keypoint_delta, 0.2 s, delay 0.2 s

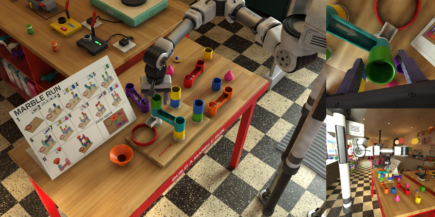R -30 999 931, 0 100 0, -100 0 -7, 59. Base. Camera 1145, 0 74 67, 100 0 0

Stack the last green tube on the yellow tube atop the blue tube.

R500492500509500501491500499 B500500500
